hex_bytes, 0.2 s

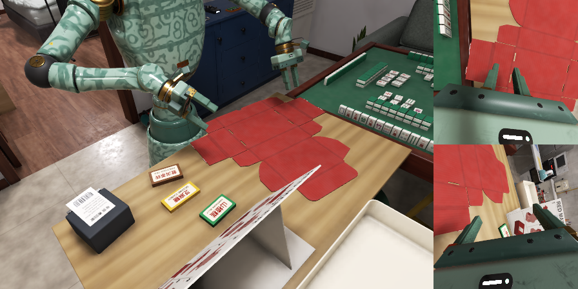R -49 479 684, 81 47 -35, 29 -84 -45, 110. L 258 536 954, 23 89 -39, -86 0 -51, 30. Base. Camera 1442, -3 65 76, 100 5 0

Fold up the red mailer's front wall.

8EF7088D197B73BC32000800800800800800800B9E800800800
